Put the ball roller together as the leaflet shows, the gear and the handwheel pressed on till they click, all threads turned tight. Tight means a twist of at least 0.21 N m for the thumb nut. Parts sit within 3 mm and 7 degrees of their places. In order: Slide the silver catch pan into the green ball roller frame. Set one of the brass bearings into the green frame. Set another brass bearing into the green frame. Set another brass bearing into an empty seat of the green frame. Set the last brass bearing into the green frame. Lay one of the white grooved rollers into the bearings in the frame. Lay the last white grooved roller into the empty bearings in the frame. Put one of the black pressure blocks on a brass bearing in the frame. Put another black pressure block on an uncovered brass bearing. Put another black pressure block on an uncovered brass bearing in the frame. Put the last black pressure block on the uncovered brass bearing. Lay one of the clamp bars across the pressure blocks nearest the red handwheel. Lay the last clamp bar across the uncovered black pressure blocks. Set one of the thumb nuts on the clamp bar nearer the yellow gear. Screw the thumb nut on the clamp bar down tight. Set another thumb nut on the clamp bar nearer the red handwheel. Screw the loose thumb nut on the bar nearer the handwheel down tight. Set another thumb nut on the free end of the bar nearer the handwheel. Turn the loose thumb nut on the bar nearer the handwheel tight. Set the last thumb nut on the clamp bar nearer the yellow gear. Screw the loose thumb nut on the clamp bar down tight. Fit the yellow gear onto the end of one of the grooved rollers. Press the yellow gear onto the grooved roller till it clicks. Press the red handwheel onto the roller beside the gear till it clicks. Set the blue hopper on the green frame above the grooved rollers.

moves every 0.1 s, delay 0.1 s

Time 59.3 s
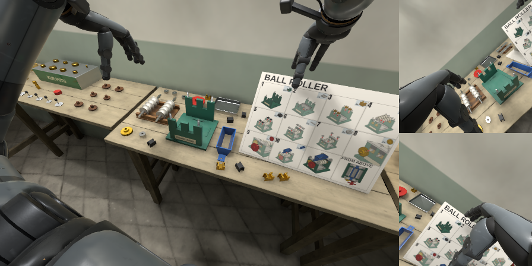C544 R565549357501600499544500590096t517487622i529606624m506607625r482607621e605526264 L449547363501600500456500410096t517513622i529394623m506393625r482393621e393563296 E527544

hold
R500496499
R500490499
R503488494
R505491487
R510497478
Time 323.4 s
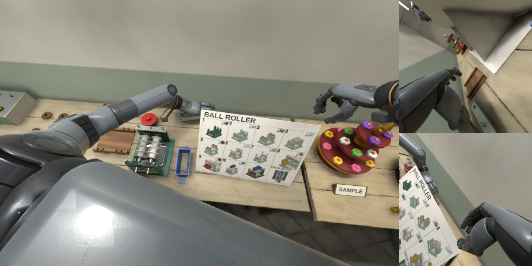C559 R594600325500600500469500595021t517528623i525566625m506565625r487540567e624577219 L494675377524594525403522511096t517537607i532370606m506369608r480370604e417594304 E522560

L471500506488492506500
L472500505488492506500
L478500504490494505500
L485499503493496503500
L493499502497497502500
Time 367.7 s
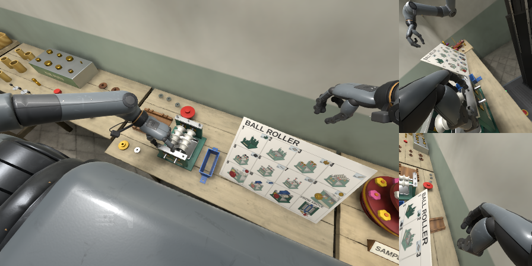C559 R594600325500600500469500595021t517528623i525566625m506565625r487540567e624577219 L466653322513599491405515526045t517496624i527413625m506455564r486457556e386559286 E522560

L500501500
L500502499
hold
L500499500
hold
hold
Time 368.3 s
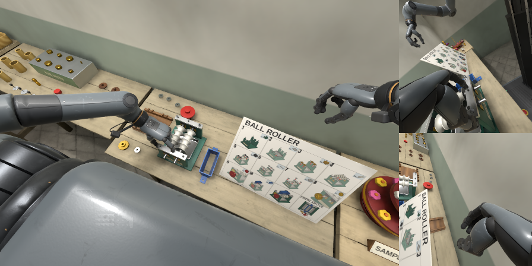C559 R594600325500600500469500595021t517528623i525566625m506565625r487540567e624577219 L466653322513599491405514526045t517496624i527413625m506455564r486457556e386559286 E522560

hold
hold
hold
Lt501494500i499506500
Lt501498500i500502500
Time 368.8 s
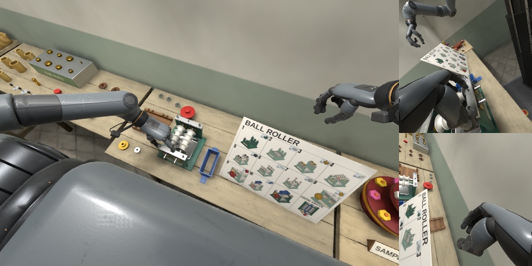C559 R594600325500600500469500595021t517528623i525566625m506565625r487540567e624577219 L466653322513599491405515526045t517496624i527413625m506455564r486457556e386559286 E522560

Lt500501500i500499500
Lt500501500i500499500
Lt500502500i500498500
Lt500502500i500498500
Lt500506500i501493500m500500502r500501502
Lt500507500i501492500m500501505r500501505
Lm500502507r500501505
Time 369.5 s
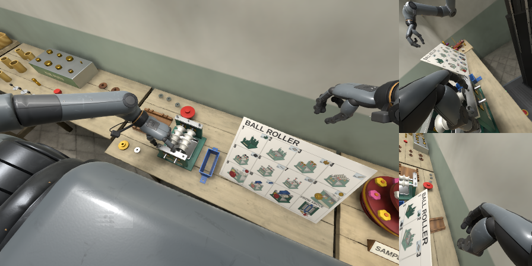C559 R594600325500600500469500595021t517528623i525566625m506565625r487540567e624577219 L466653322513599491405515526054t517501623i528407625m506455564r486458557e386559286 E522560

Lm500501508r500501505
L500499500t500502500i500498500m500500506r500501505
L501490499i500498500r500501505
L500480499t500502500i500498500m500500502
L495475502t500503500i500497500m500500501
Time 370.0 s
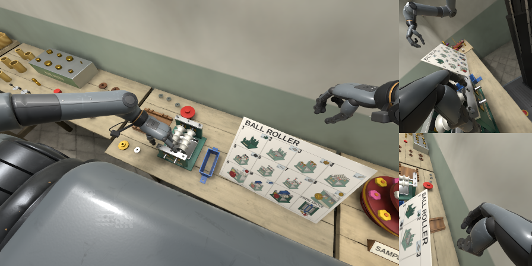C559 R594600325500600500469500595021t517528623i525566625m506565625r487540567e624577219 L466650322513599491405515526062t516507623i528401625m506456574r487459565e385555286 E522560

L490476504i500498500
L484480507t501504499i501496499
L478483510t501502500i500498500
L479487510t500503499i500497499
L484491507t500502499
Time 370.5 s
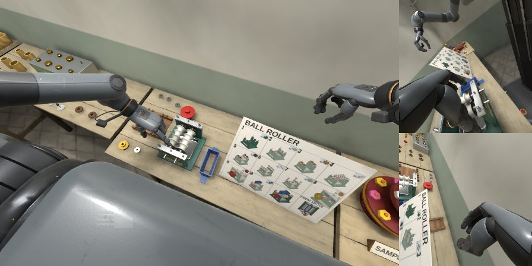C559 R594600325500600500469500595021t517528623i525566625m506565625r487540567e624577219 L457638326513599492404514526068t517511622i529397624m506456575r487459566e386540286 E522560

L491495504
Li500498499
Lt500501500
hold
hold
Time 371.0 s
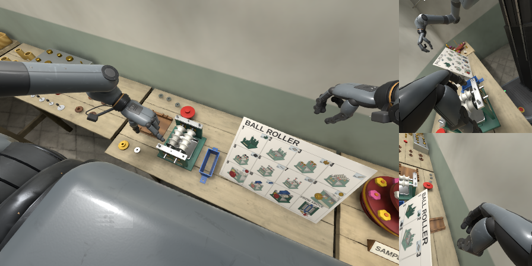C559 R594600325500600500469500595021t517528623i525566625m506565625r487540567e624577219 L455637327513599491405514526069t517513622i529399625m506456575r487459566e386538286 E522560

hold
hold
Lm500499508
Li501495498m500491528
Lm500465545
Lm500443540
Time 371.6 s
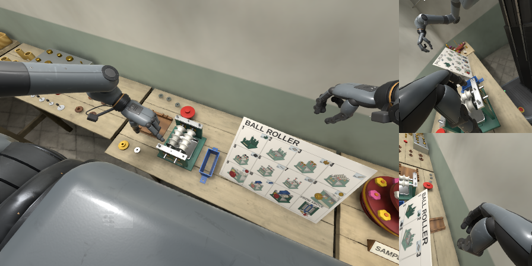C559 R594600325500600500469500595021t517528623i525566625m506565625r487540567e624577219 L455637327513599491405514526078t517513622i529399625m506438613r487459566e386539286 E522560

Lm500452522
Lm500470504
Lm500486499
hold
L499498500
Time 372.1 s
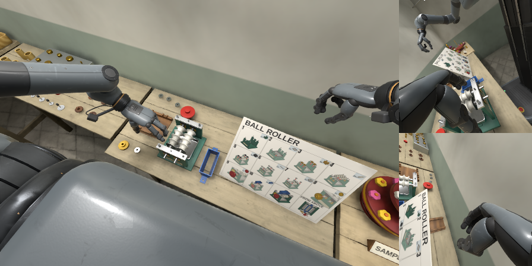C559 R594600325500600500469500595021t517528623i525566625m506565625r487540567e624577219 L455637327513599491405514526096t517513622i529399625m506394624r487459566e386539286 E522560

L498492500m500498500
L496491500500501500500t500499500i500498499m500502500
L492498500500503501500t500495502i501500500m500504501r500500499
L488505501501504501500t500496501m500505500r500501500
L486510501501504501500t500495502i500499500m500503501
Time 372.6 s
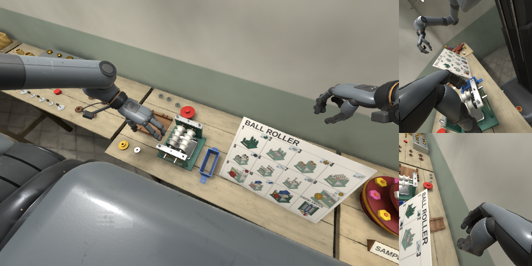C559 R594600325500600500469500595021t517528623i525566625m506565625r487540567e624577219 L450636328511599492406513530094t517509623i528401626m506397624r487460566e387535286 E522560

L485513501501505502500t500498501i500498499m500501500r500500501
L486514501501505502500m500501500
L487513502501505501500t500496501i500501500m500503500r500500499
L487513501501505501500t500498500i500503500m500503500r500500501
L486513502502505502500t500496500i500505500m500505500r500500501
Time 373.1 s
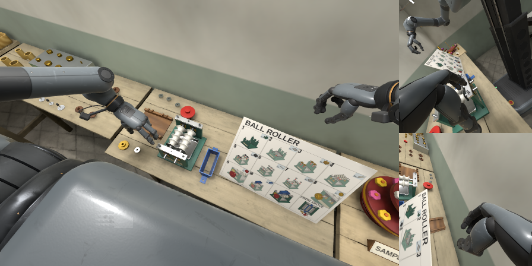C559 R594600325500600500469500595021t517528623i525566625m506565625r487540567e624577219 L443644328508599493409510539087t517505624i528402625m506400625r487460567e385544285 E522560

L486513501502505502500t500497500m500505500r500500501
L487513501501505501500t500497500i500503500m500505500
L487514501501505501500t500497500i500504500m500505500
L487514502502505502500t500497500m500505500
L487514502502505502500t500497500i500504500m500505500
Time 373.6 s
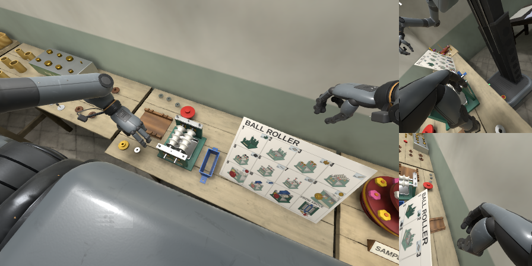C559 R594600325500600500469500595021t517528623i525566625m506565625r487540567e624577219 L436651329505600495412507547077t517500624i528407625m506408625r487460567e384551284 E522560

L488514501501505501500t500493500i500504500m500505500
L488515501501505501500t500497500i500504500m500505500e501511501
L489515501502505502500t499494500i500504500m500505500e502509503
L490516501502505502500t499498500i500504500m500505500
L491516501502505501500t500493500i500504500m500505500
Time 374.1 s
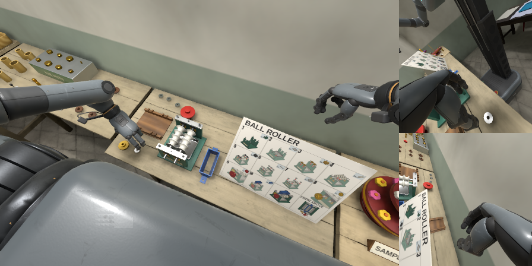C559 R594600325500600500469500595021t517528623i525566625m506565625r487540567e624577219 L429660329502600497418503557062t517494624i527414625m506416625r487460567e385557284 E522560

L492517500501505501500t500492500i500504500m500505500
L493517501501504501500t500491500i500504500m500505500
L495518500502504501500t500498500i500504500m500505500
L497518500502504501500t500498500i500504500m500504500
L498517500501503501500t500497500i500505500
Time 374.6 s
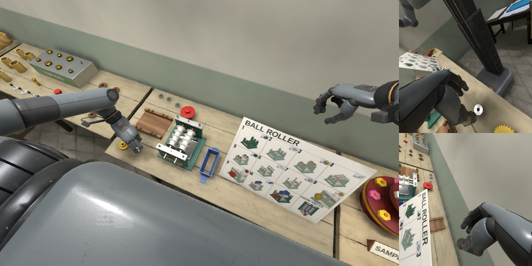C559 R594600325500600500469500595021t517528623i525566625m506565625r487540567e624577219 L426669329500600499422501563049t517486624i527419625m506423625r487460567e387566284 E522560

L499513500i500505500
L500506500t500499500i500501500m500501500r500500499
Lt500495499i500503499m500503499r500500498
L500500500t500499500i500501500m500499500r500500499
Lm500499500
Lr500500501
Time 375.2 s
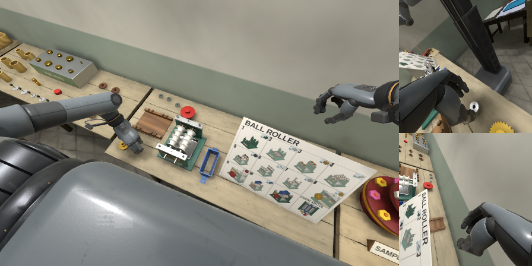C559 R594600325500600500469500595021t517528623i525566625m506565625r487540567e624577219 L426673330500600500423500564043t517483624i526424625m506424624r487460567e387569285 E522560

Lt500501500
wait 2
L501508500500501500500
L502515501t500499500i500501500
L501519501t500495499i500503499m500502499r500500499
L500519501t500497500i500503500m500502500r500499500
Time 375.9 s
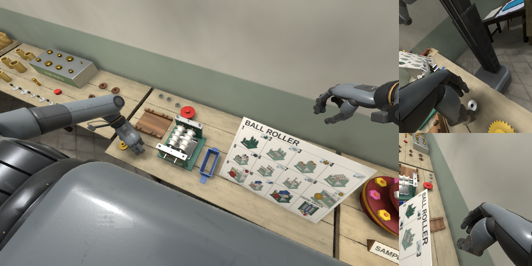C559 R594600325500600500469500595021t517528623i525566625m506565625r487540567e624577219 L426678330500600500423500564041t517482624i526425625m506424624r487460567e389574285 E522560

L500515500t500497500m500501500r500500499
L500509500t501494499i500503500m500503500r500500499
L500504500t500499500i500501500m500500501r500501500
Lt500501500m500502500r500500501
hold
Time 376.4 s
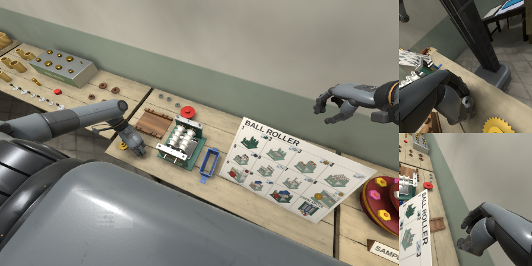C559 R594600325500600500469500595021t517528623i525566625m506565625r487540567e624577219 L426683330500600500423500564035t517478624i526428625m506426625r487460566e391577286 E522560

Lt500498500i500503500m500503500
Lt500495500i500505500m500505500
Li500505500
Lt500496500i500505500m500505500
Lt500496500i500505500m500505500
Lt500496500i499505500m500505500
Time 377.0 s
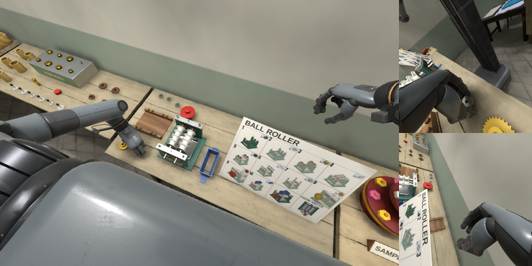C559 R594600325500600500469500595021t517528623i525566625m506565625r487540567e624577219 L426683330500600500423500564024t517474624i525434625m506434625r487460567e391577286 E522560

Lt500501500i500501500m500505500
Lt500499500i500502500m500501500
Lt501493498i500504499m500501499r500500499
Lt501487497i500506498m500503498r500500497
Lt501489497
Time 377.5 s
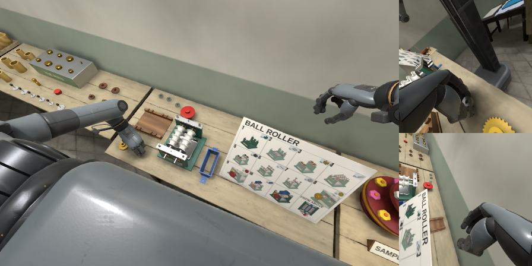C559 R594600325500600500469500595021t517528623i525566625m506565625r487540567e624577219 L426683330500600500423500564021t517473623i525436625m506436624r487460566e391577286 E522560

Lt501490498r500500497
Lt501490498i499506499m500504499r500500497
Lr500500497
Lr500500497
L500498499r500500497
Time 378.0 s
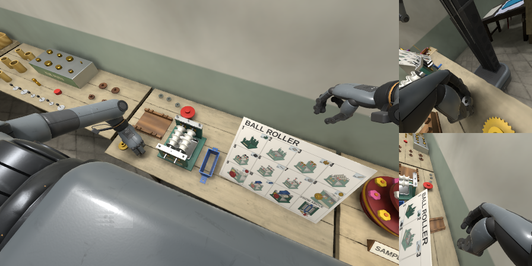C559 R594600325500600500469500595021t517528623i525566625m506565625r487540567e624577219 L426683330500600500423500564020t517472624i525435625m506436625r487459561e391577286 E522560

L500489499500501500500
L501478500500502500500r500499497
L504465499500505500500
L507456497500508500500e490465503
L514453494500509500500t501488497i499507498m500505498r500499499
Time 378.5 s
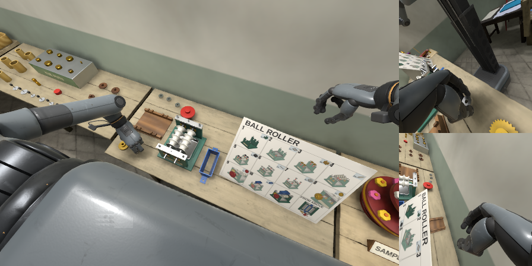C559 R594600325500600500469500595021t517528623i525566625m506565625r487540567e624577219 L428668329500600500428500570020t517472624i525435625m506436625r487459557e387566286 E522560

L521454493500510500500t501487497i499508498m500506498
L527458491499510500500r500499499
L532462490499510500500
L536466488500510500500
L539470487500510500500
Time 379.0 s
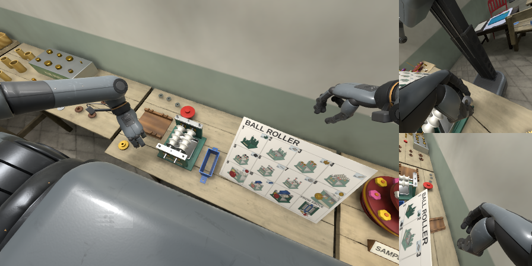C559 R594600325500600500469500595021t517528623i525566625m506565625r487540567e624577219 L444646324499600501443499582020t516472624i525436625m506436625r486457556e386552288 E522560

L542476486499510500500
L545483486499510500500
L547490486500510499500
L548497485500510499500
L546503485500509500500e522535520
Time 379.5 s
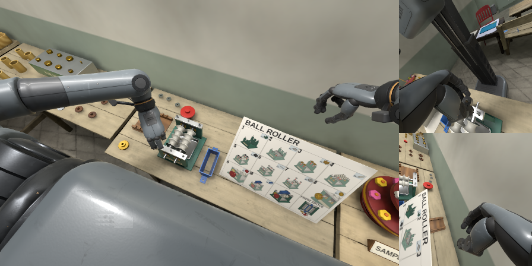C559 R594600325500600500469500595021t517528623i525566625m506565625r487540567e624577219 L466638318500600500458500591020t516472624i525436625m506436625r486457556e392565295 E522560

L542506487500508500500
L533506489500507499500
L523507492500505499500
L512510496
L505511498500501500500
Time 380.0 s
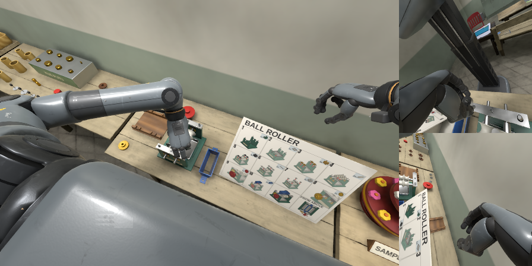C559 R594600325500600500469500595021t517528623i525566625m506565625r487540567e624577219 L485642312500600500471500596020t516472624i525436625m506436625r486457556e402578302 E522560

L501507499
hold
hold
L500500500
hold
hold
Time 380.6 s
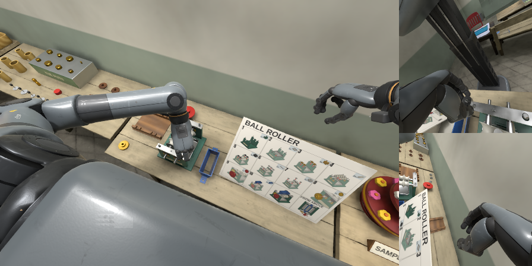C559 R594600325500600500469500595021t517528623i525566625m506565625r487540567e624577219 L485644312500600500471500596020t516472624i525436625m506436625r486457556e403580303 E522560

L500501500
L501503500498500501500
L502505499497500501500t503487497
L502505499497500501500
L501504500
L501502501
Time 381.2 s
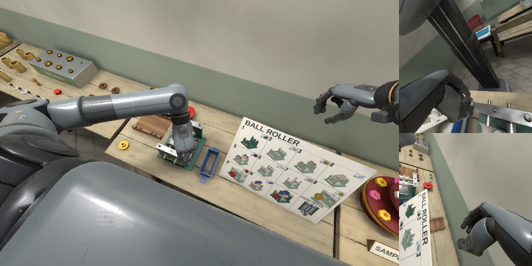C559 R594600325500600500469500595021t517528623i525566625m506565625r487540567e624577219 L486646311498600496471503596020t518472624i525436625m506437624r486457556e404582303 E522560

L500503500
L500505500
L500506500
L500505500t500487496i499508497m500505498
L500505500
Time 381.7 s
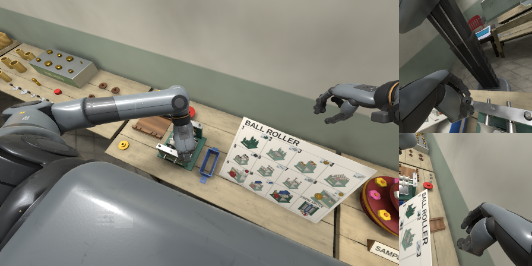C559 R594600325500600500469500595021t517528623i525566625m506565625r487540567e624577219 L486649312498600496471503596020t518472624i525436625m506437624r486457556e405583303 E522560

L500505500
L500505500
L500504500
L500500500
hold
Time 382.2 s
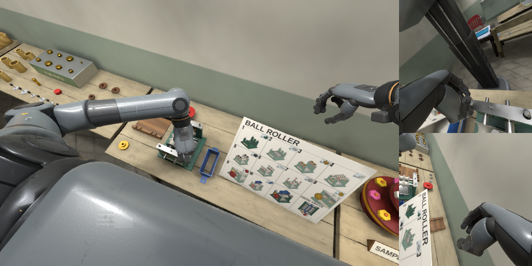C559 R594600325500600500469500595021t517528623i525566625m506565625r487540567e624577219 L486650312498600496471503596020t517472623i525436625m506437624r486457556e405583303 E522560

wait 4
L501500500t501489497i499507498m500504498
Lt500495499i500503499m500502499
Lt500501500i500499500m500499500
Lt500501500i500499500m500499500
Lt500502500i500498500m500498500
Lt500502500i500498500m500498500
Lt500504500i500496500m500496500
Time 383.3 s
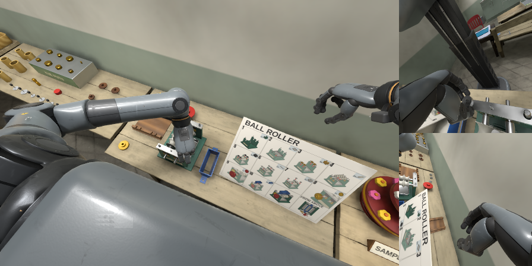C559 R594600325500600500469500595021t517528623i525566625m506565625r487540567e624577219 L486650311498600496471503596025t517475623i525433625m506434624r486457556e405583303 E522560

Lt500503500
Lt500501500i500497500m500496500r500501504
Lr500503506
L500500501r500503507
L506500507502500499500r500501506
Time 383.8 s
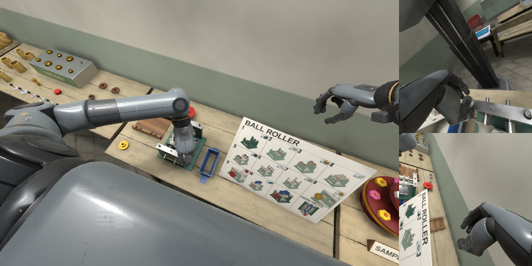C559 R594600325500600500469500595021t517528623i525566625m506565625r487540567e624577219 L486651312498600496471503596031t517477623i526429625m506429624r487460562e405583303 E522560

L513499515504500498500r500500505
L506499510503500499500
L492500499i500504499
L482501494i499506499
L477501494i499507499
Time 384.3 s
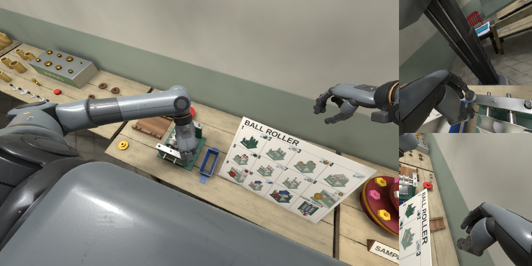C559 R593600325500600500469500595021t517528623i525566625m506565625r487540567e623577219 L485650314500600500471500596033t517477623i526426625m506429624r487460567e404583303 E522560

L476500500i499507499
L478500505i500503499
L495501494i500499500m500507499
L515501478
L523500481i500498501m500505499
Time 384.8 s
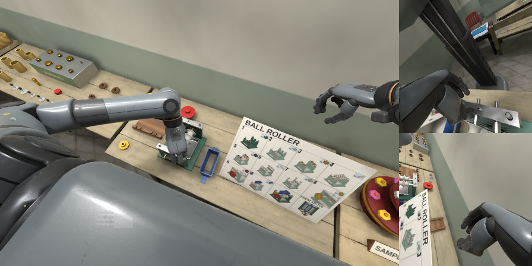C559 R594600325500600500469500595021t517528623i525566625m506565625r487540567e624577219 L482651309500600500471500596030t517477623i526431624m506430625r487460567e401580299 E522560

L521499496m500501500
L521499500m500499500
L522500496t495494499
L513500508t496489499
L500500526t498488499
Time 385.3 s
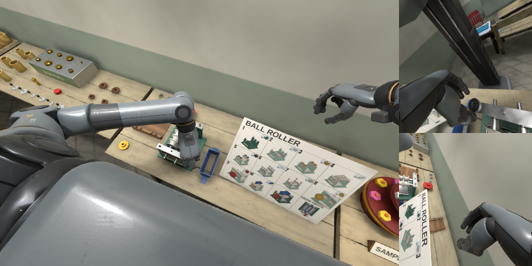C559 R594600325500600500469500595021t517528623i525566625m506565625r487540567e623577219 L491651311500600500471500596031t516477623i526430625m506430624r487460567e407586303 E522560

L489499522t500496500
L483500504t501501500
L479501494
L477500494t501502500
L477500500i500506499
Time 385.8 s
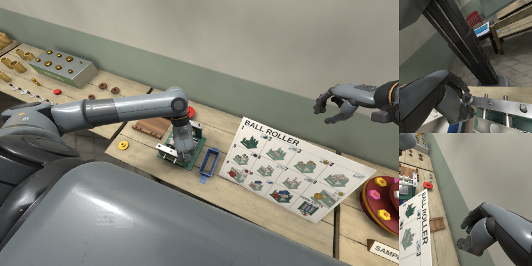C559 R594600325500600500469500595021t517528623i525566625m506565625r487540567e624577219 L483650313500600500471500596033t516477623i526428625m506426625r487460567e403582302 E522560

R499500501 L479501505i500502499
R500500501 L495501494i500500499m500506499
L514501479i500499500m500508498
L523500481
L522499495m500501500
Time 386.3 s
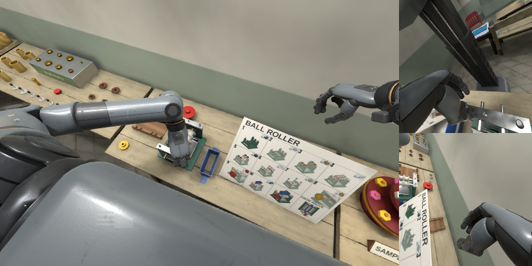C559 R594600325500600500469500595021t517528623i525566625m506565625r487540567e624577219 L484651308499600500471500596032t519479624i526430624m506431624r487460567e402582300 E522560

L522499500m500498501
L522500497t496493499
L513500508t497489499
L499499526t499488499
L489499522t500496500
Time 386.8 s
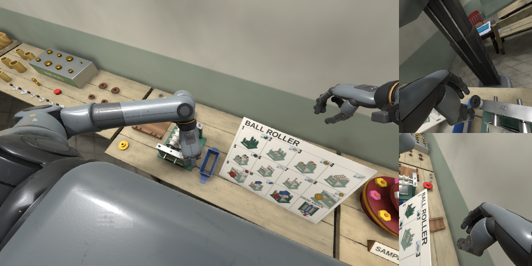C559 R594600325500600500469500595021t517528623i525566625m506565625r487540567e623577219 L490651314500600500471500596030t516476623i526430624m506429625r487460567e408585304 E522560

L483500504t501501500
L479501494
L477501494
R498500500 L477500499i499506499
R499500501 L479500504i500502500m500504499
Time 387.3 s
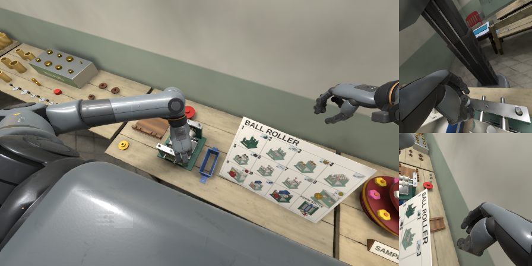C559 R594600325500600500469500595021t517528623i525566625m506565625r487540567e624577219 L480651313500600500471500596033t517477623i526430624m506424626r487460567e401580301 E522560

L495501495m500506498
R500500501 L515501479i500499500m500508498
L523500481
L522499495m500501500
L521500499m500498500
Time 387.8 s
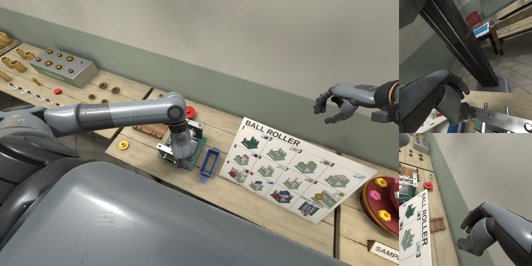C559 R594600325500600500469500595021t517528623i525566625m506565625r487540567e624577219 L487651309499600500471499596038t520484624i526430624m506431624r487460567e404583301 E522560

L522500497t495494499
L513500509t496489499
R502500498 L501499526t498488499
L490499521t500496499
L483500503t501500500
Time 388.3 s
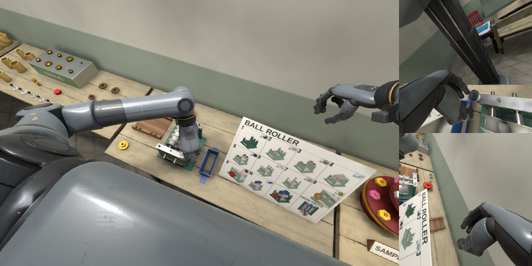C559 R594600325500600500469500595021t517528623i525566625m506565625r487540567e623577219 L488651315500600500471500596031t516475623i526426625m506429624r487460567e407585304 E522560

L479501494t501502500
R498499500 L477501494i500505500
L477500500i500505500
R499500501 L479500505
L495501494i500500499m500506500
